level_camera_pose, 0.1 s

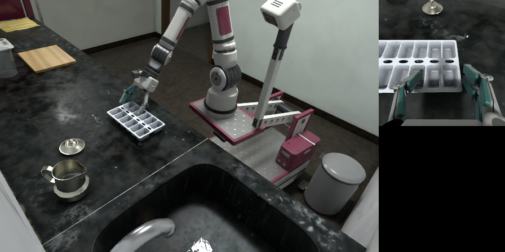R -193 632 876, -46 76 -46, -71 -1 70, 90. Camera 659, 4 63 77, 100 -7 0
R452658469454576454429499570090

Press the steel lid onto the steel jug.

R452657469454576454429499570090
